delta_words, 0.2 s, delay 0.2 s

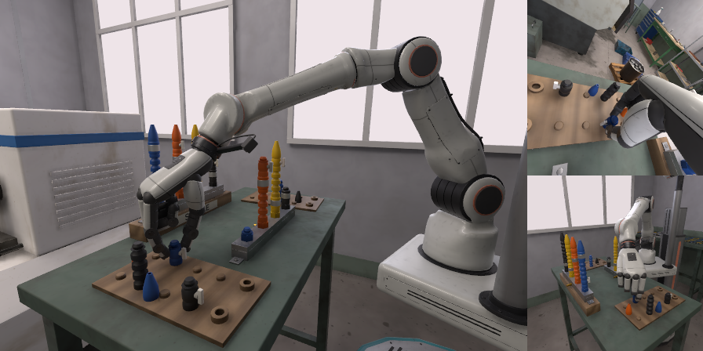R -174 240 472, 0 100 0, -83 0 -56, 6, tips 20 47 176, 24 87 178, 9 62 96, -14 57 85, -30 57 77. Base. Camera 1108, 0 20 98, 100 -1 0

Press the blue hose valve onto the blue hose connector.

R right 46 up 54 away 23 cw 1 close 6t505528490i503474490m500500495r499501495l500501496 B500500500
